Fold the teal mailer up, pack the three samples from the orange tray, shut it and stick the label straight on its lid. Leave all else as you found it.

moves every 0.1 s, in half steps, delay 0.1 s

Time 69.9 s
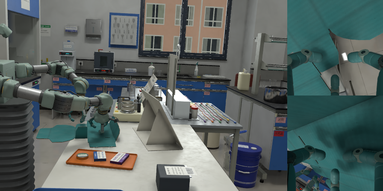C510 R439632674481585549436527428038t500472632i520513632m475514633e406575591 L400632707496599487402493479052t500534635i530483635m470483635e355551760

Ri530509508 L509528503
L506520500
Ri530509507 L506510497
R494542500i530509507 L503504494
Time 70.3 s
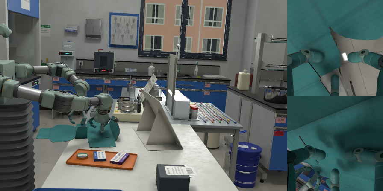C510 R439632674481585549436527428038t500472632i521513633m475514633e406575591 L401635708496599487402493479052t500534635i530483635m471483635e356553760

hold
Ri530509506
hold
Ri530509506
hold
Ri530508506
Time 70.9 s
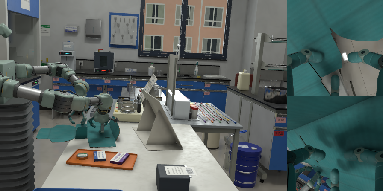C510 R439632674481585549436527429039t500472632i523514633m475514633e406575591 L401636707496599487402493479052t500534635i530483635m471483634e356553759

L503502497
hold
L504502496
Lm500499502
L501502496
Ri531508506 L501502496
Lm499498502
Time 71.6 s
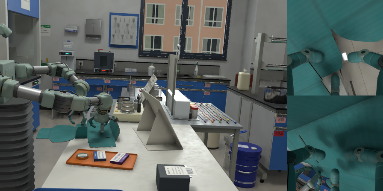C510 R439632674481585549436527429039t500472632i523514633m475514633e406575591 L402636707496599487402493479051t500534635i530483635m471484634e356553759

L503504497
L503504497
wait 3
L501504496
hold
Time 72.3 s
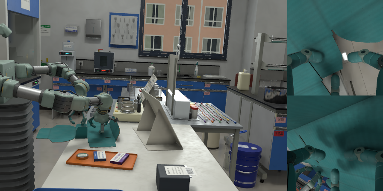C510 R439632674481585549436527429040t500472632i523513633m475514633e406575591 L402635706496599487403494479052t500534635i530483635m471484635e357553759

hold
L501504496m499498501
L503504494
Lm499497501
hold
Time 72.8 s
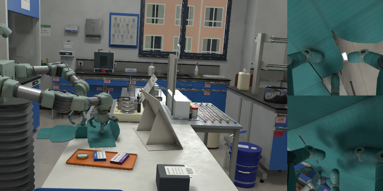C510 R439632674481585549436527429040t500472632i523513633m475514633e406575591 L402635706496599487403494479052t500534635i530483635m470483635e357553759

hold
Lm500498502
hold
Ri531508505
hold
hold
Ri530508505
L503504497
L503504494
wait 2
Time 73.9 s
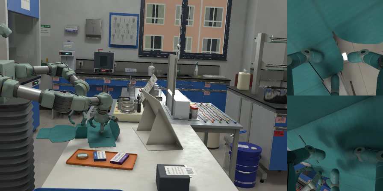C510 R439632674481585549436527429040t500472632i524514633m475514633e406575591 L402635705496599487403493479052t500534635i530483635m471483635e357553758

hold
L501504496
Ri529507505
L503504494
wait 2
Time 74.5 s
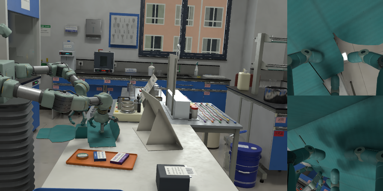C510 R439632674481585549436527429040t500472632i524514633m475514633e406575591 L402635705496599487403494479052t500534635i530483635m470483635e358553758

Lm501498502
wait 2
L503502497m502498502
Ri528507506 L503498497
L503494497
L503490497
L503486497m503499500
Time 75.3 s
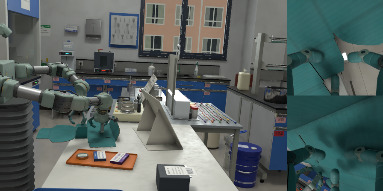C510 R439632674481585549436527429040t500472632i524514633m475514633e406575591 L402635705496599487403493479053t500534635i530483635m469482636e358553758

R497542497 L504482496m503500499
L503480494m503500498
L503478491m504500498
Ri527506506 L503476489m504500497
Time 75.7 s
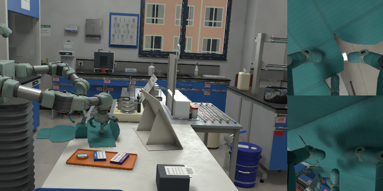C510 R439632674481585549435527429040t500472632i524514633m475514633e407575591 L402632704496599487403493479053t500534635i530483635m469482637e357551758

L505474486
L507470481
L507470479m505501498
L508470474
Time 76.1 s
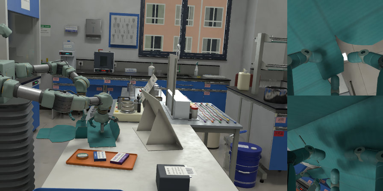C510 R439632674481585549435527429040t500472632i524514633m475514633e407575591 L402628703496599487403493479053t500534635i530483635m469482635e358549757

L509470470
L508472466m505501499
L506478470499502501500
L499490504494502500500
